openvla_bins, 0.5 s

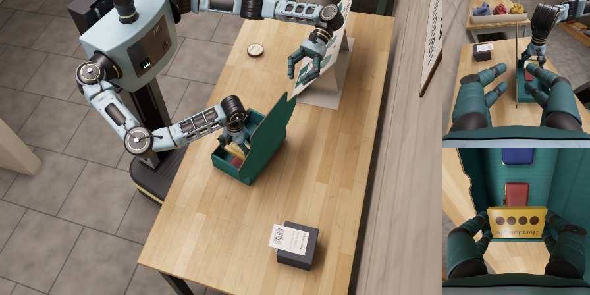R 58 1 1436, 9 54 84, 82 44 -37, 83, tips 19 -48 131, 19 51 131, -19 51 131, -19 -48 131. L 250 -232 1316, -50 87 1, -81 -47 36, 29, tips 19 23 131, 19 -23 131, -19 -23 131, -19 23 131. Base. Camera 2119, -10 -54 -84

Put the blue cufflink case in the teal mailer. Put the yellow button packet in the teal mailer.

135 152 170 129 129 130 156 128 128 128 128 128 128 128 128 128 128 128 128 128 128 128 128 128 128 69 128 128 128 128 128 128 128 128 128 128 128 128 128 128 128
